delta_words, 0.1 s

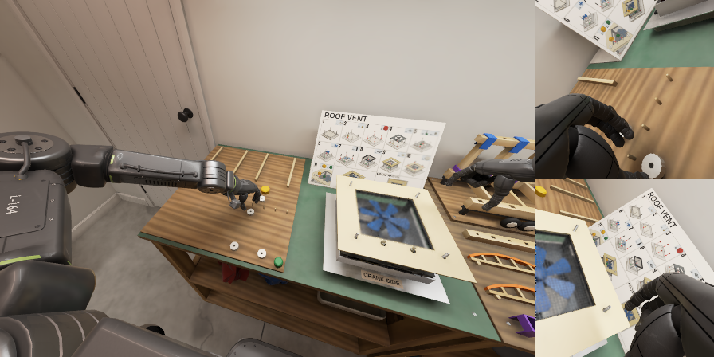R 477 316 288, 0 100 0, -34 0 94, 46, tips 13 -1 105, 13 79 105, 5 36 62, -8 34 55, -18 33 50. L -62 478 391, 0 100 0, -71 0 -71, 35, tips 13 -15 105, 19 -63 105, 5 -63 105, -8 -33 56, -18 -33 50. Base. Camera 544, 0 68 73, 100 0 0

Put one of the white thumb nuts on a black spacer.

R right 0 close 1t500501500i500499500m500500500r500500500l500500500 L down 35 close 1t500500500i500500500m500500500r500500500l500500500 B500500500
